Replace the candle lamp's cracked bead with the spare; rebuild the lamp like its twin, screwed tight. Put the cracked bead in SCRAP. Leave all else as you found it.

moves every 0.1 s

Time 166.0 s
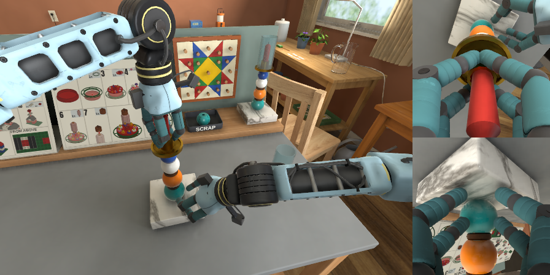C538 R488613321439571536449500414027t518478631i519522631m481522631r481479631e596563294 L476568329500600500551500414000t520505628i519493629m481494629r481507629e422532278 E489538

Rt501497501 L500499498500580500500
L500499498500577500500t499488494r500478487
L499499498500558500500t499494497i500515492m500514492r500485492
L499498498500533500500t499506501i500500499m500499499r500501499
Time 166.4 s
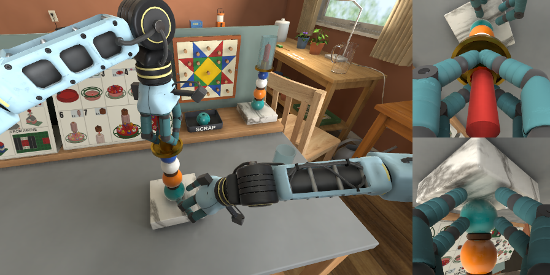C538 R487613321439571536449500414027t518478631i519522631m481522631r481479631e596563294 L476569329500600500472500404000t520505628i519492629m481494629r481507629e422534279 E489538

Ri500503501 L499499498500501500500t499514503i500489502m500488502r500512502
Rt501496501 L499499499500475500500t499515503i500488502m500486502r500514502
L500499499500452500500t499514502i500487502m500486502r500514502e502493498
L500500500499437500500t499506501i500492501m500492501r500507501
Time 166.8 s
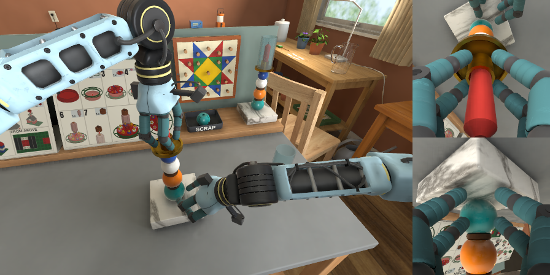C538 R487613321439570536449500414027t518478631i519521631m481522631r481479631e596563294 L476568329500600500484500401022t519520631i519481631m481481631r481519631e422534279 E489538

L500500500499428500500t500501500i500498500m500498500r500502500
L499500500500425500500t500498500m500501500r500499500
Ri500504501 L499500499500424500500
L499500499500424500500i500501500
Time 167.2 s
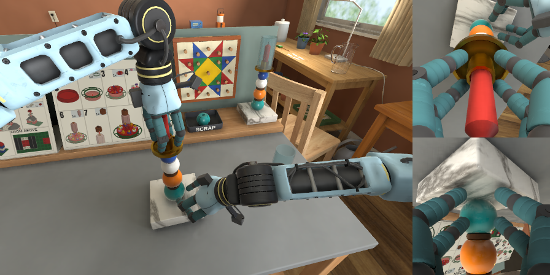C538 R487613321439570536449500414027t518478631i519521631m481522631r481479631e596563294 L476568329500600500560500420025t519520631i519479631m481479631r481521631e423532278 E489538

L499500499500423500500e501490496
L500500500500423500500
Rt501497500 L500499500500423500500
Ri500505501 L500499499500423500500
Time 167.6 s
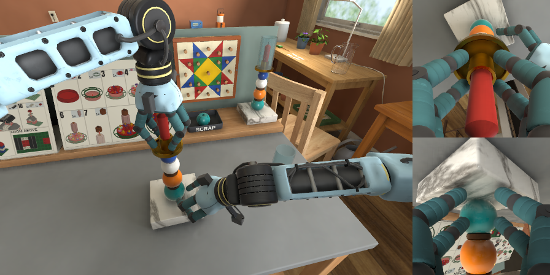C538 R487613321439570536449500414027t518478631i519521631m481522631r481479631e596563294 L476569329500600499600500490024t519520631i519479631m481480631r481520631e423529277 E489538

L499499499500424500500
L499500499500424500500
L499500499500424500500e503489494
L500500499500423500500
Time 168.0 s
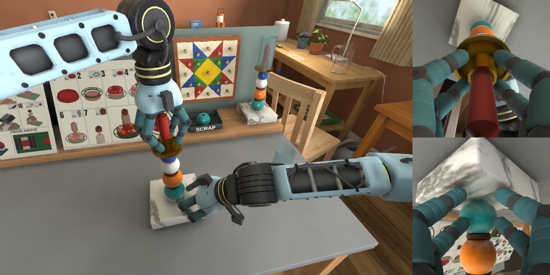C538 R487613321439570536450500414027t518478631i519521631m481522631r481479631e596563294 L476568329501600500574500567024t519520631i519480631m481480631r481520631e423526275 E489538

L500500499500423501500
Ri500506502 L500499500500423501500
L499500500500423500500
Rt501497501 L499500500500423500500
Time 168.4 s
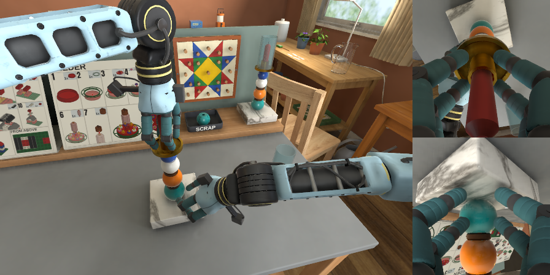C538 R487613321439570536450500414027t519478631i519521631m481522631r481479631e596563294 L476568329500600500499500600024t519520631i519480631m481480631r481520631e425522273 E489538

L499500499500423500500
L499499499500424500500e507487493
L500499499500424500500
Ri500506502 L500500499500424500500
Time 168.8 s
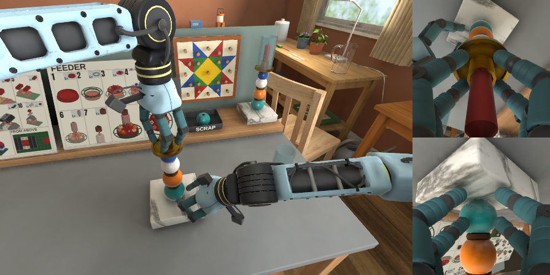C538 R487613321439570536450500414027t519478631i519521631m481522631r481479631e596563294 L476568329500600500433500574024t519520631i519480631m481480631r481520631e426519271 E489538

Ri500507502 L500500500500423500500
L499500500500423500500t500495500i500505500m500506500r500495500
Rt501497502 L499500500500423500500
L499499499500427500500t500495500i500506500r500495500
